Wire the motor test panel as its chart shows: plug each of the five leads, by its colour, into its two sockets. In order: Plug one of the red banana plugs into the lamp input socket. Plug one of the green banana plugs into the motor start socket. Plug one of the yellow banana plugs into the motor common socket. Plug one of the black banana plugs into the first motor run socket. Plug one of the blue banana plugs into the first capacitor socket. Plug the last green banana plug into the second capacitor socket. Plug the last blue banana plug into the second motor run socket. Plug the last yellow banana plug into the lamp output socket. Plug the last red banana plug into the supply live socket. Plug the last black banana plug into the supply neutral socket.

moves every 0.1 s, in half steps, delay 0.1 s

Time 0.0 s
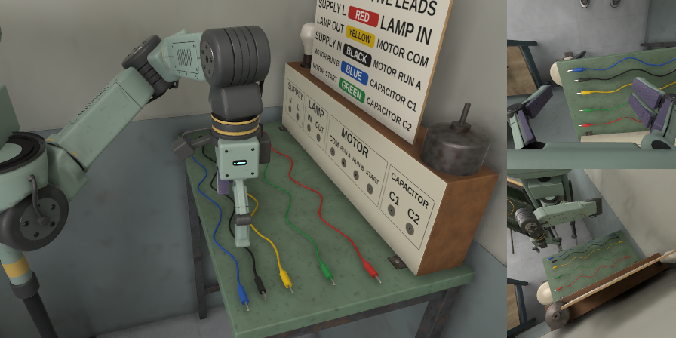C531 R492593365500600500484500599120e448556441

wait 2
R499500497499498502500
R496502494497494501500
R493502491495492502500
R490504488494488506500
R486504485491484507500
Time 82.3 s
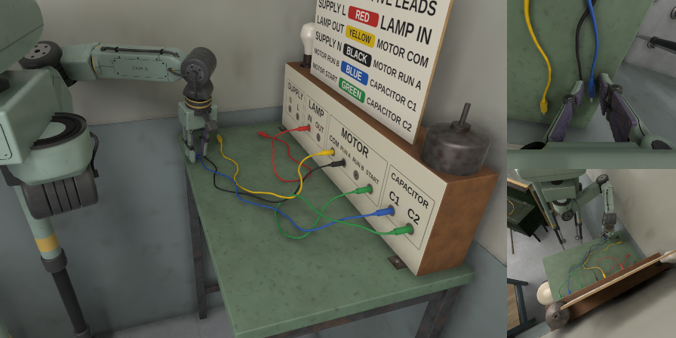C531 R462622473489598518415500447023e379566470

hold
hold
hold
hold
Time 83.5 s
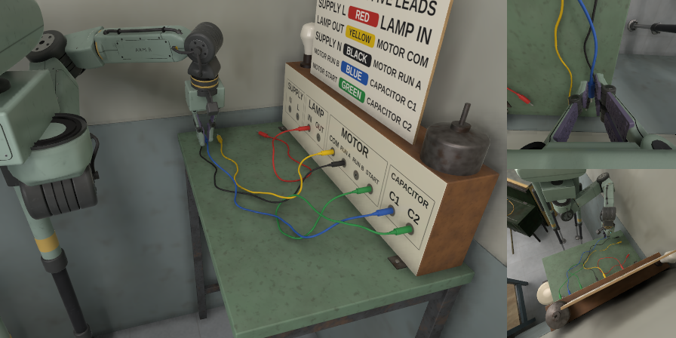C531 R472605465496598520402500478011e390560471

R573482445500554500500
R576492442500554500500
R580496437500554500500e582496508
R580496437500554500500e581498506
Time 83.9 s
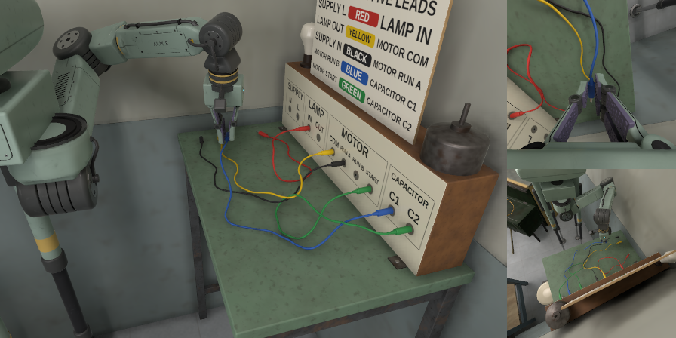C531 R488601453503598521401499517011e406559474

R580496435499554497500e582502502
R579498439499554497500e581508499
R582498438499556497500e587510495
R582498438500554500500e586508490
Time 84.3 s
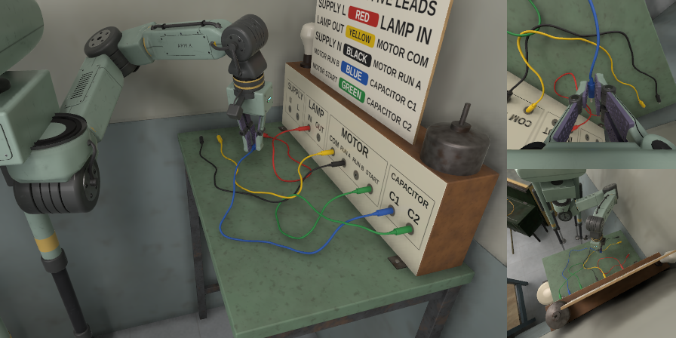C531 R504600441510598518415499553011e424560474

R580496435500554500500e586508486
R580496437501554498500e583510483
R580496437499554497500e580512480
R577498438499552497500
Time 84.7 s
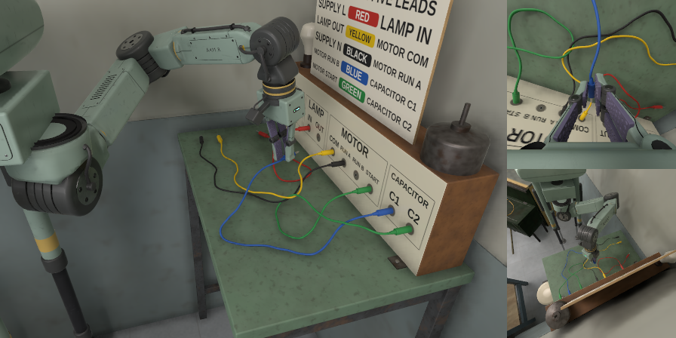C531 R521599428516598512442499581011e442561470

R570502446501548498500
R558506461501538498500
R548514479501524498500
R541526493499512497500
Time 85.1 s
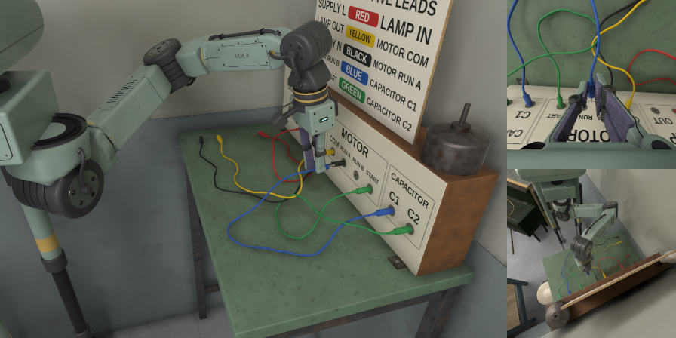C531 R534600418519598507468499595011e453564466

R533530501
R526524505500500500500e512508496
R514512503e506498496
R506504502
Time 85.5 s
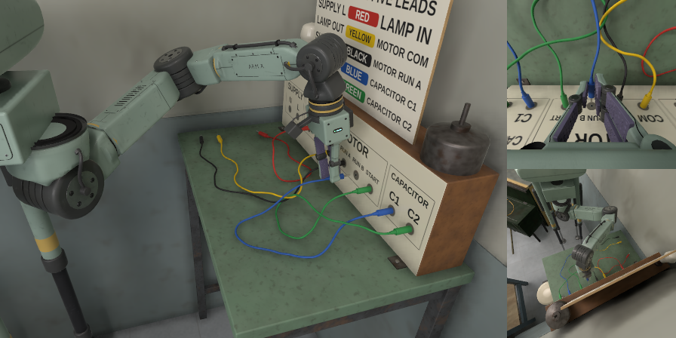C531 R541605418520598506473500596011e458567465

hold
hold
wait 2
R502500501
R508500503
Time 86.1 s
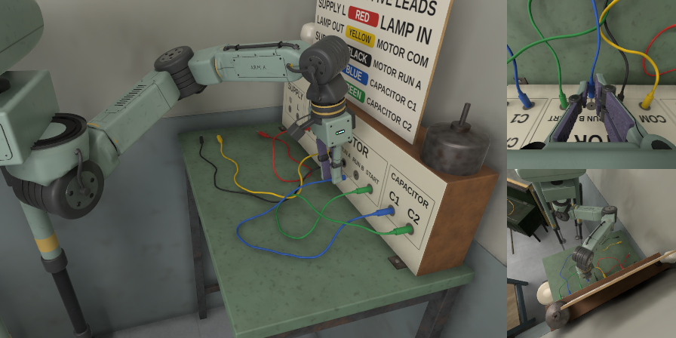C531 R542606418520598506472500596011e458567465

R511500506
R511500506
R511498504
R512498502
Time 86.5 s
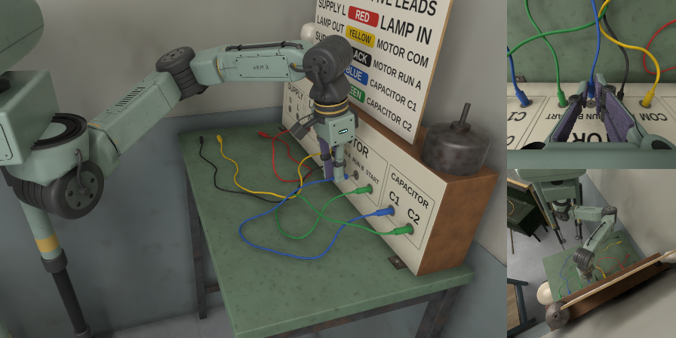C531 R543606419520598506472500596011e459567464

R512500502501500498500
R511500504
R511500504
R513500505501500498500
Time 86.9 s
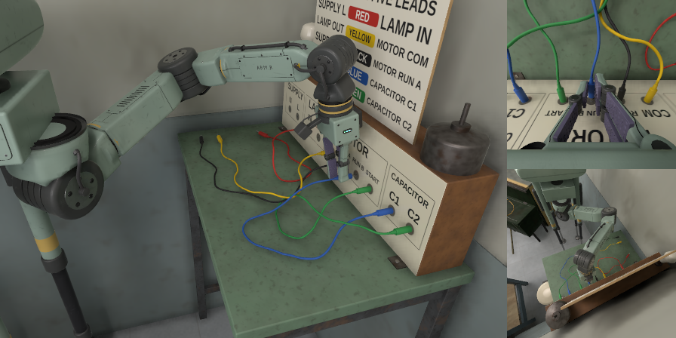C531 R546605419520598506473500596011e460567463

R515500505
R513500505501500496500
R517500506
R519502507
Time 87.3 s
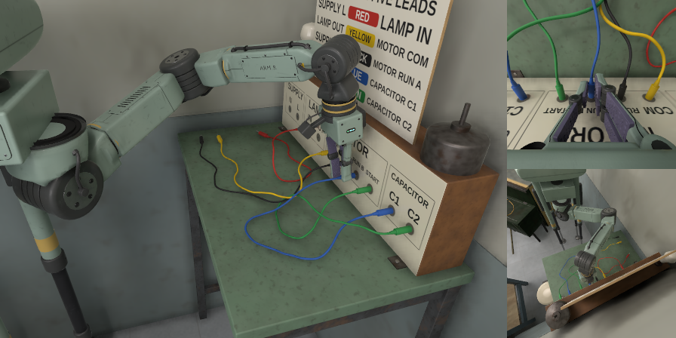C531 R547605420520598506473500596011e461568463

R519502507
hold
hold
R508500503
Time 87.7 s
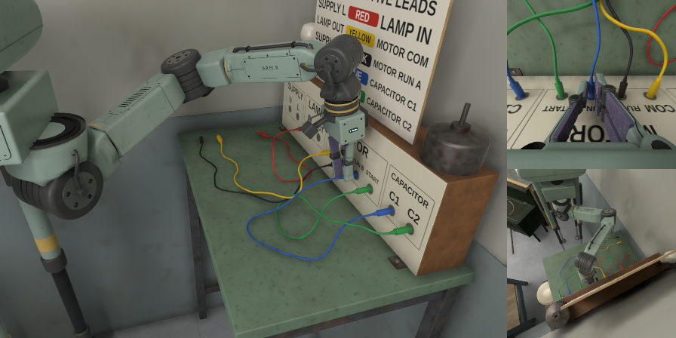C531 R548605420520598506473499596011e462568462

R504500501499500497500
R499500502
R497500501500500500500
R496500501
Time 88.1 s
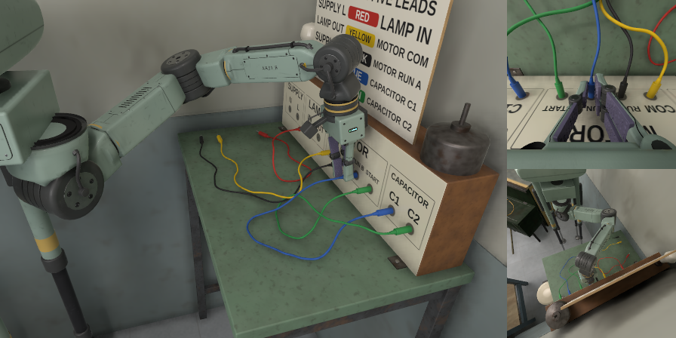C531 R548605420521598506473500596011e461568463

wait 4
R500500500500500500500
hold
hold
hold
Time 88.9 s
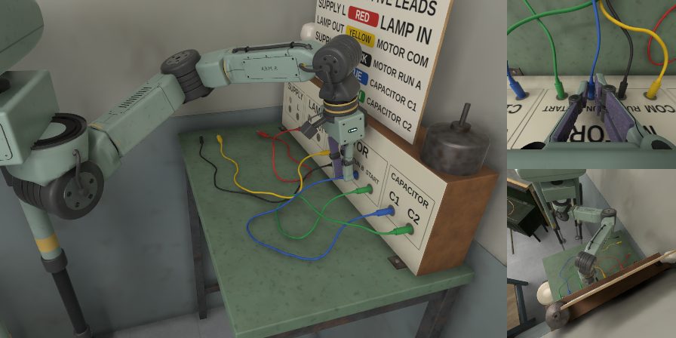C531 R548605420521598506473500596011e461568463

R498500499500500500516
hold
hold
hold
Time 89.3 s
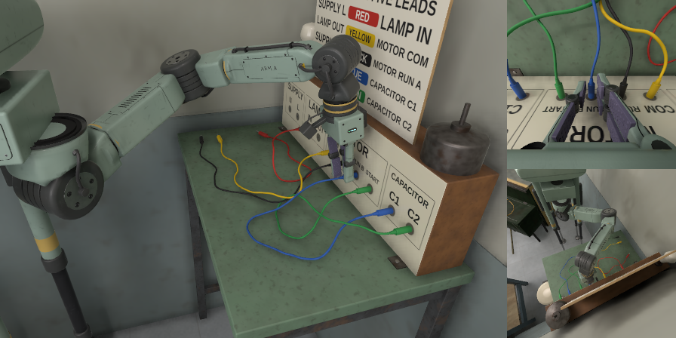C531 R548605420521598506473500596026e461568463

hold
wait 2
R499496502
R497490501499498502500
R487476500
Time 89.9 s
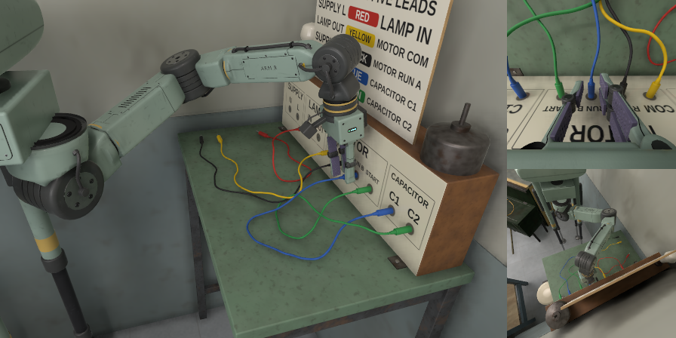C531 R548605420521598506473500596027e461568463

R475464504500496500500
R451462531500482500500
R431470562500466500500e431480533
R418484586500454500500e411484541
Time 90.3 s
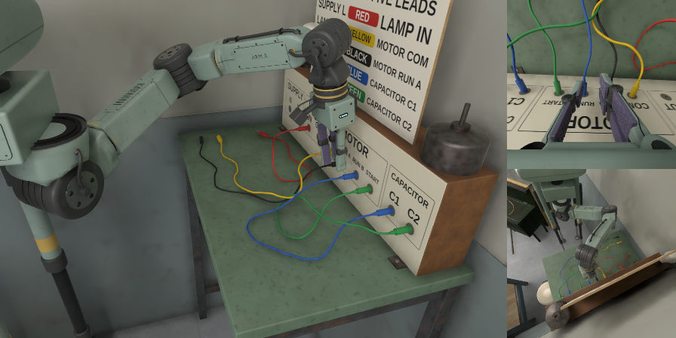C531 R539598426520598508461500592027e453564466

R414496597499450502500e403490540
R412504603499448502500e400496536
R412504604499448502500e400500530
R413504601499450502500e405502523
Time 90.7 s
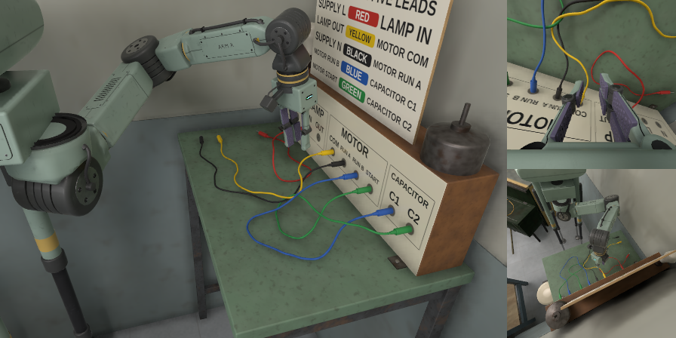C531 R521597446516598514431501573027e433563474

R411506602499448502500e402502518
R410506604499446502500e402502512
R410504604499448502500e409502506
R412504603501450503500e415504501
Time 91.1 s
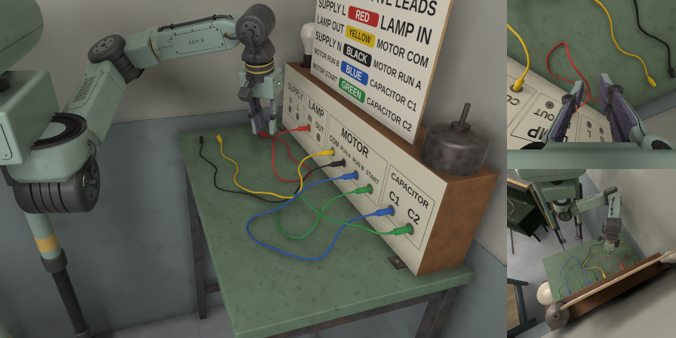C531 R502598467509598518410501543027e413564476

R413506601502448501500e418502496
R417518596502448501500e427508495
R422530589500448500500e436512494
R433554576499446502500
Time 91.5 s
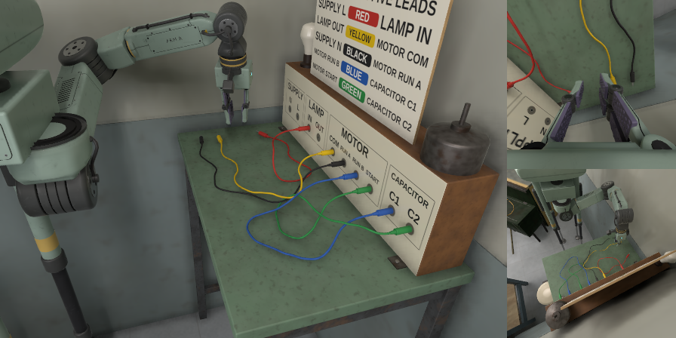C531 R485602487502598521400501507027e397566476

R450568557499450502500
R470564536502464501500
R482548521502476501500
R490526509
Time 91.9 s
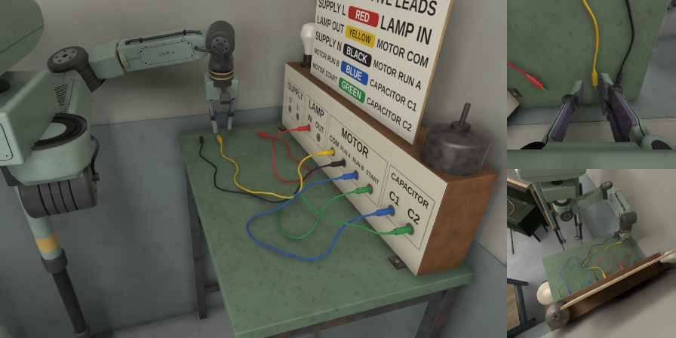C531 R478613495496598520402500481027e392570476

R497508501500496500500
hold
hold
hold
R500514500500498500500e498498499
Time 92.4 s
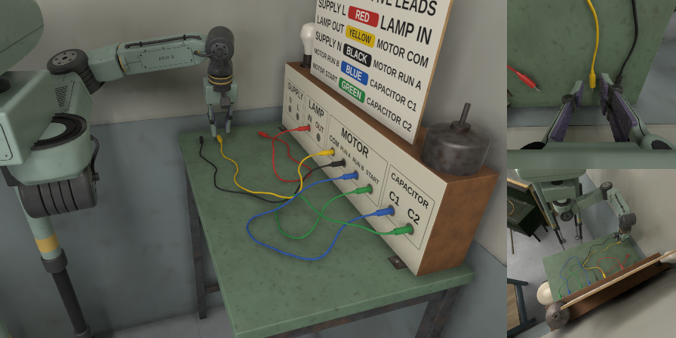C531 R477615496495598520403500477027e391572476

R498528499500494500500
R496532499
R498526499
R500520500
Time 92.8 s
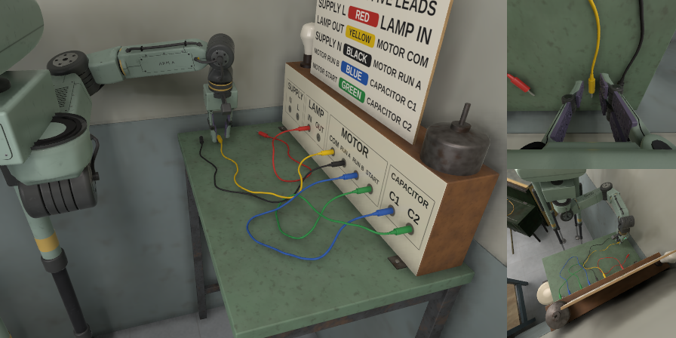C531 R476621496495598520403500475027e390574476

R500516500
R501510498
hold
hold
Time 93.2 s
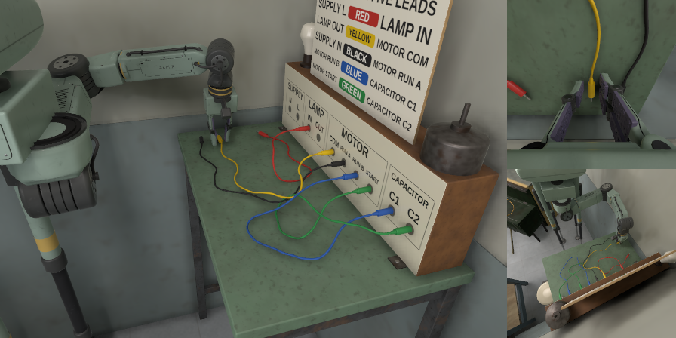C531 R476622496495598520403500475027e390575477

hold
hold
R500504500500498500473
hold
R500504500500500500500
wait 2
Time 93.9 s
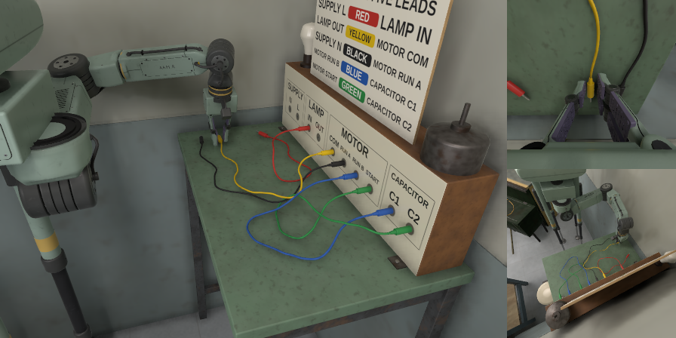C531 R476622496494598520403499474015e391575477

hold
hold
hold
R503492499
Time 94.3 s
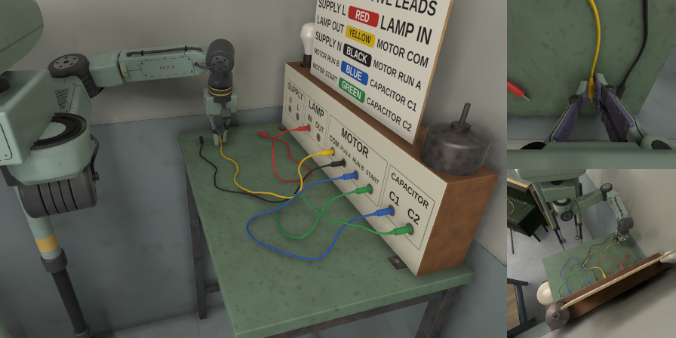C531 R476623496494598520403500474011e390575477

R505474498
R514446490500512500500
R529426478500530500500e523464495
R546420466500544500500e533462497
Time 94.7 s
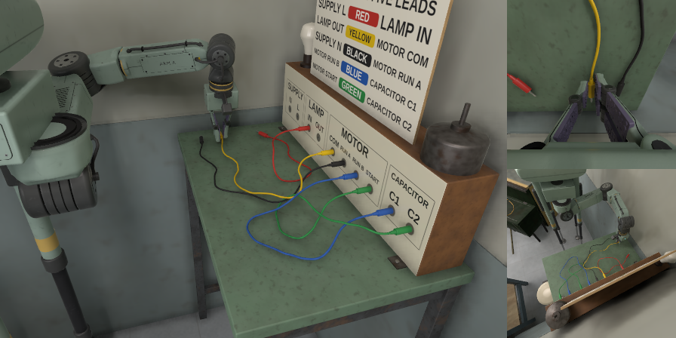C531 R477618495495598520403500477011e392573476

R557430459500550500500e543468498
R557452459500550500500
R552470461500552500500
R549484464500552500500
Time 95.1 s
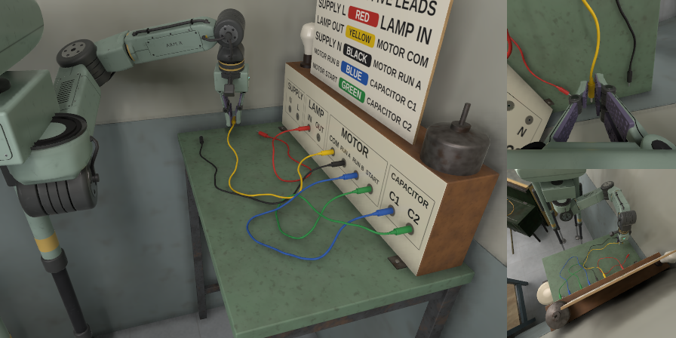C531 R488603487502598521401500510011e400566476

R549492464500550500500
R551494463500550500500e532506505
R554496462501552498500e537508505
R552496461501552498500e539508503
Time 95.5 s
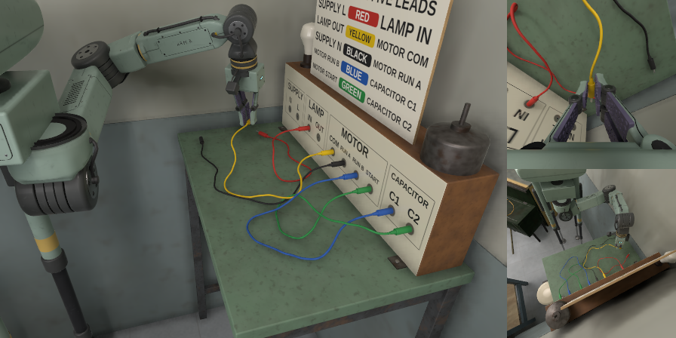C531 R500601479510598518413499550011e409568478

R553498459500552500500e544510503
R553496459500552500500e546508502
R555496460500550500500e549510500
R552496461498550499500e547510500
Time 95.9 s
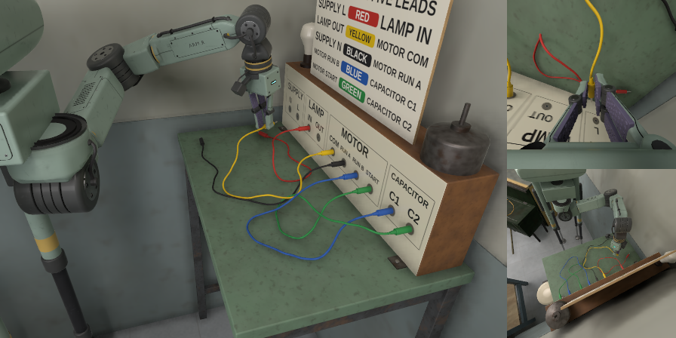C531 R509600472515598514434499575011e416569478

R551498463500552500500e545514499
R545502469501546498500e539510497
R540506478501534498500
R534514487500520500500
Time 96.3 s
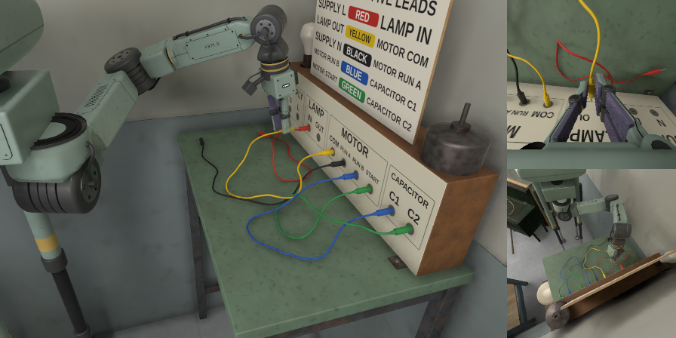C531 R520600464519598508464500593011e426571478

R535526498
R531530503
R524524504
R514510503
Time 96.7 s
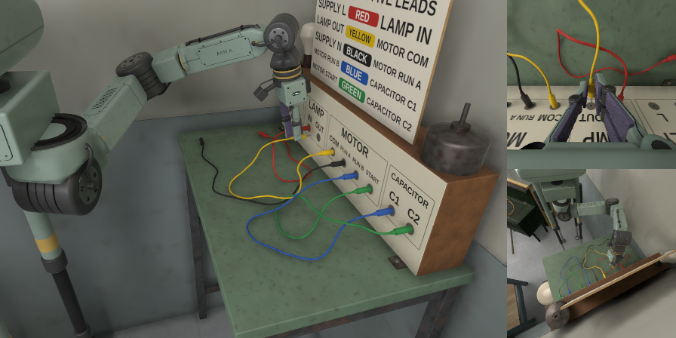C531 R527604463519598506473500596011e432574477

hold
hold
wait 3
R502500501
R506500502
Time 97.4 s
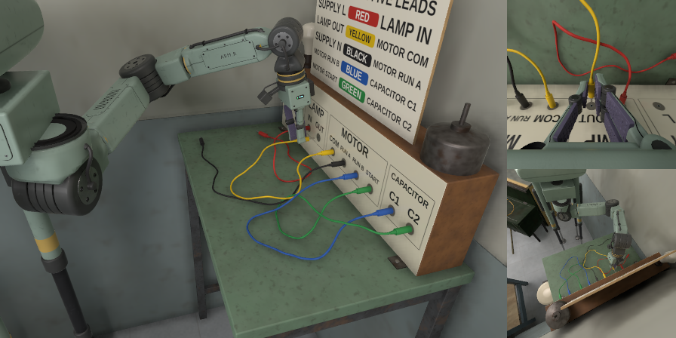C531 R529605464520598506472500596011e433575477

R511500504500502500500
R511500504
R511500504
R511500504
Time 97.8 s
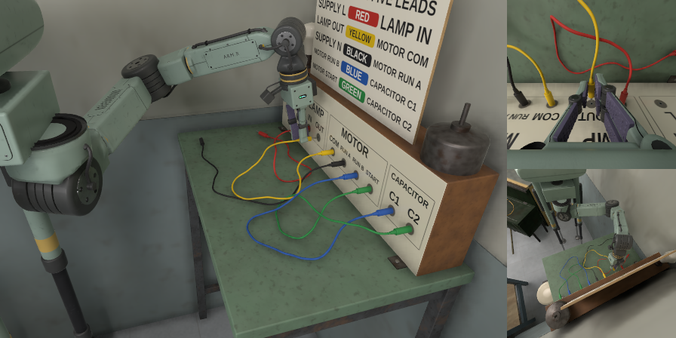C531 R531605464519598506473500596011e435575477

R511500504501500498500
R511500504
R512500502
R514500503501500498500
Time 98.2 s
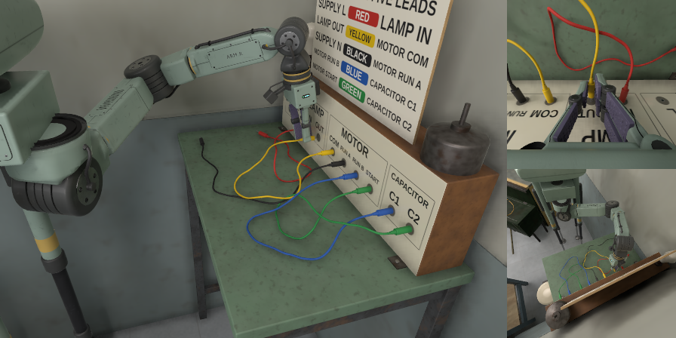C531 R533605465520598506473500596011e437575476

R516500503e505494498
R516500503499500496500
R516500503
R518502504502500494500
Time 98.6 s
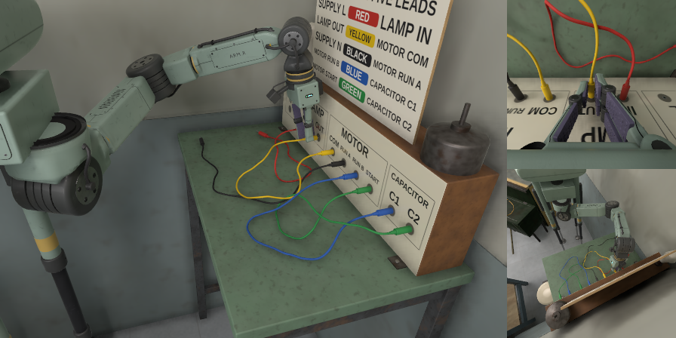C531 R534605465520598506473500596011e438574476

R520502505
hold
hold
R508500503501500498500
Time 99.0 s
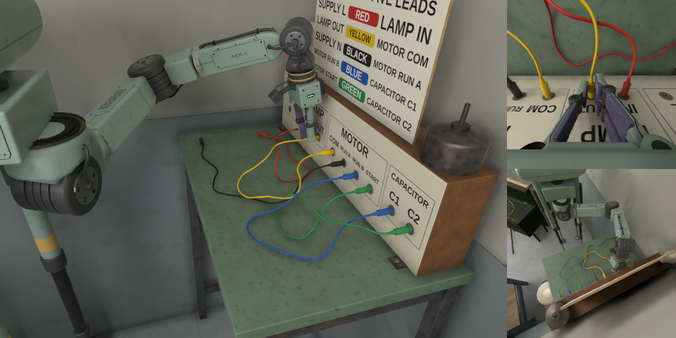C531 R535605466520598506473500596011e439574475

R504500501
R498500499500500500500
R496500499
hold
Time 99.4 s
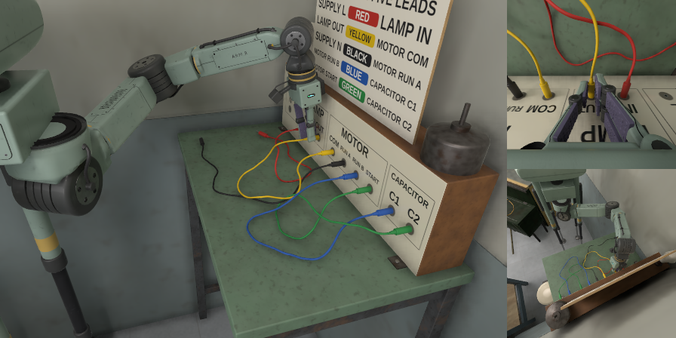C531 R535605466520598506473500596011e439574476

R496500499
hold
hold
hold
R500500500500500500500
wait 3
R498500499500500500516
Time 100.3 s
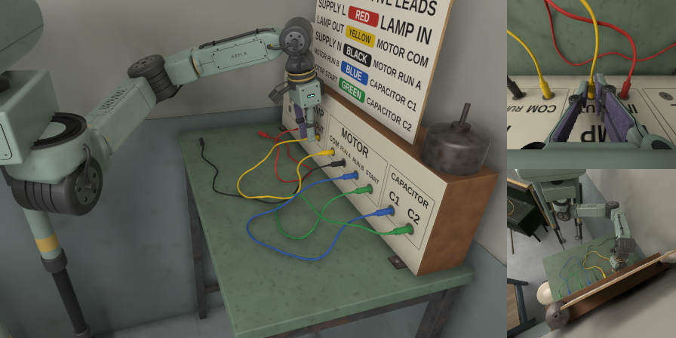C531 R535605466521598506473500596011e438574476

hold
hold
hold
hold
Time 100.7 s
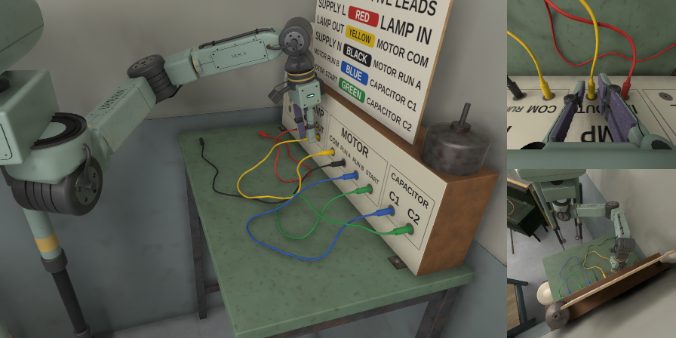C531 R535605466521598506473500596027e438575476

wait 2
R500496500
R496490499499500502500
R486474497
R475462498500498500500
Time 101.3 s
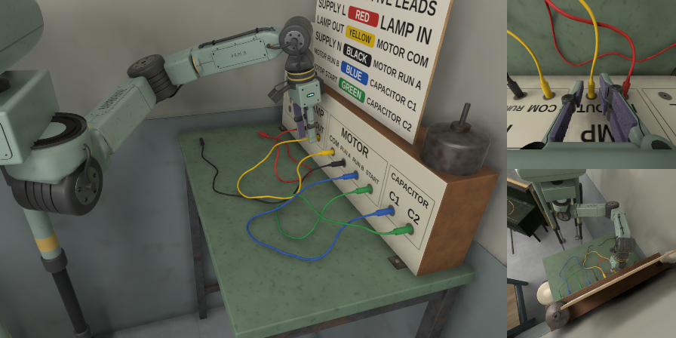C531 R535604465520598506473500596027e438574476

R464460506500482500500
R456472516500462500500e465476502
R455486531500450500500e461478503
R458496540500446500500e463484504
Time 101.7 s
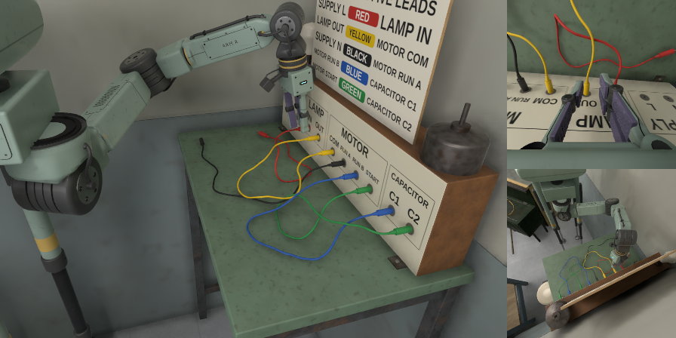C531 R527597467519598510457500590027e431569476

R469502540497446501500e478486501
R479504535499446502500e488486498
R486504533500444500500e495486496
R487502536500444500500e499488496
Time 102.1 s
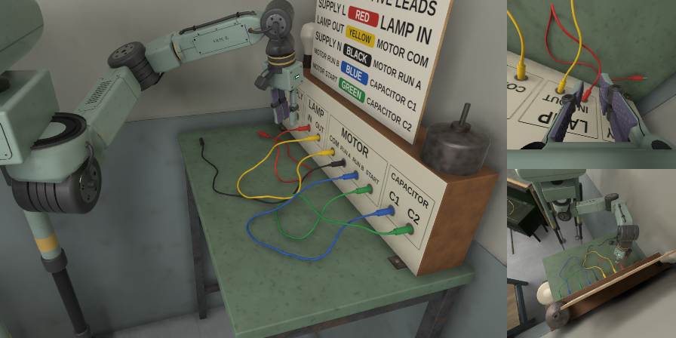C531 R521597475514598516425500567027e428566476

R488502538500446500500e501488496
R490504541500446500500e504488495
R490504541500446500500
R488504538500446500500
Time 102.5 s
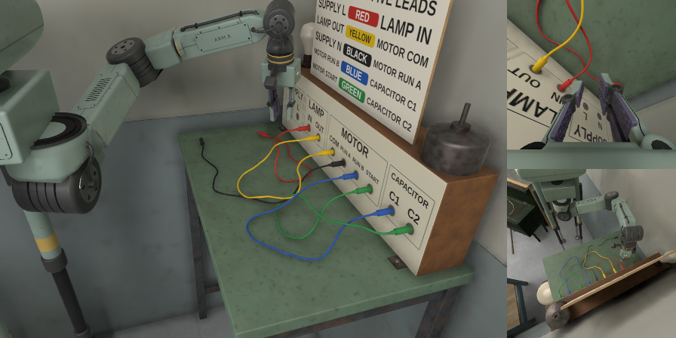C531 R519598482508598519407500537027e428565475

R488506538502444501500
R489508536502444501500
R489510536500444500500e512492496
R490514535500446500500e510496497
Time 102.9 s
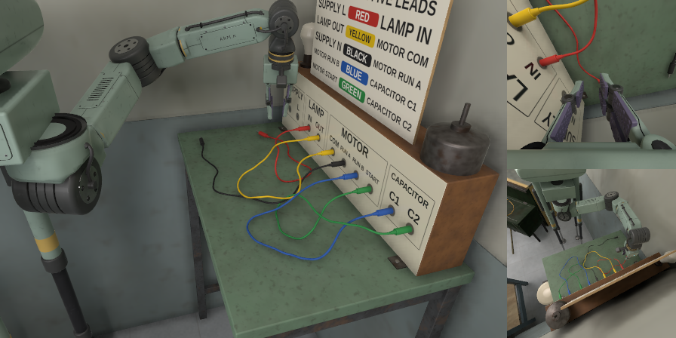C531 R516599490499598521400500498027e430564475

R487522538500444500500e509502499
R485534541500444500500e508512503
R482550545500446500500
R483562541502450501500
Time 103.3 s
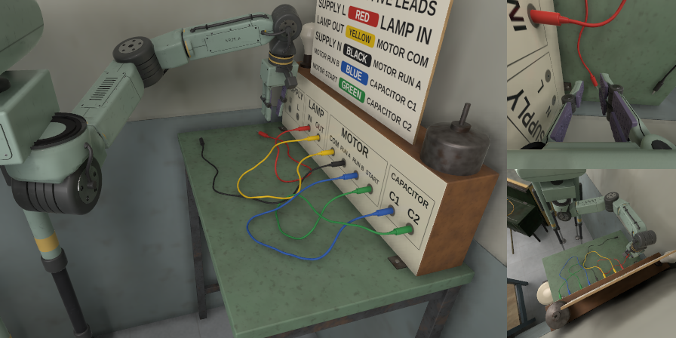C531 R514604498491598518409500459027e432564474

R487558531502462501500
R491540518500474500500
R495518509
hold
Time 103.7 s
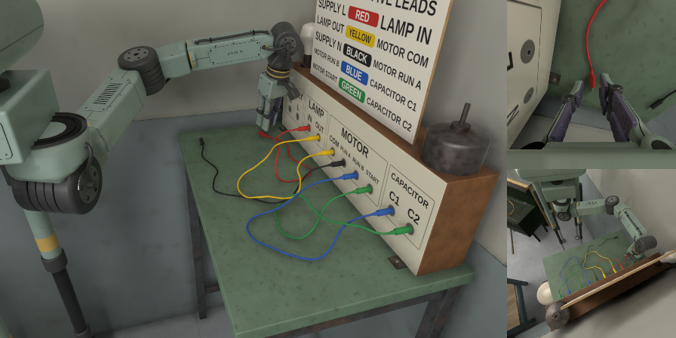C531 R511615504486598515425499434027e432571476

hold
hold
hold
R498514499500498500500
R498528499500496500500
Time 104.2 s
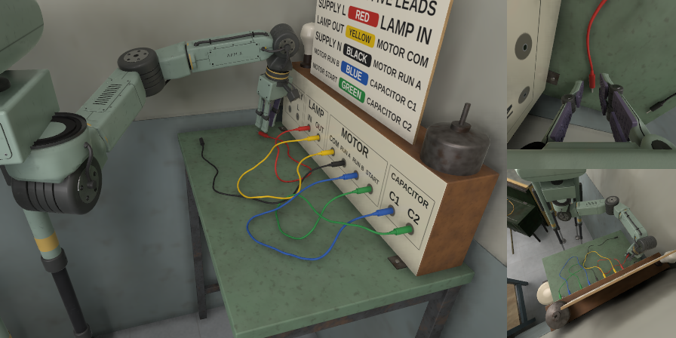C531 R510616505486598515425500434027e432571476

R497532501e495506502
R500524500e493506502
R498518499e497508503
R500518500
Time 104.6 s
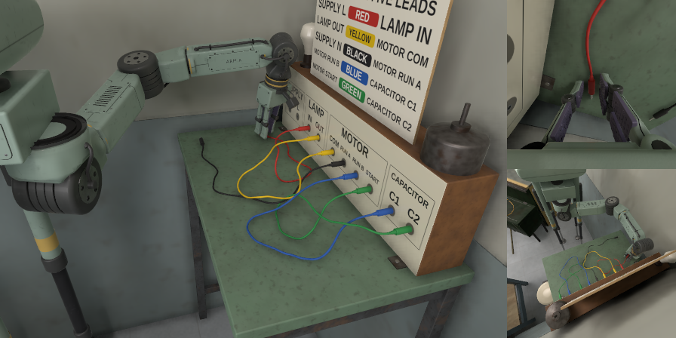C531 R510621505486598515426500433027e431573477

R500512500
hold
hold
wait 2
R500504500500500500473
